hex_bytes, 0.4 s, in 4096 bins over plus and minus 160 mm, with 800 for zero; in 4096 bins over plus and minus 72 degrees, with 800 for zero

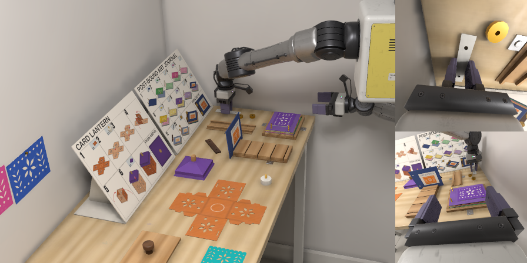R 405 986 2005, -93 6 36, 36 0 93, 94. L 57 1100 2222, 0 100 0, -38 0 -93, 21. Base. Camera 1937, -3 47 88, 100 6 0

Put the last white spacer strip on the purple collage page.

800800800800800800000AB891A6827FF7FB7F3FDD800800800
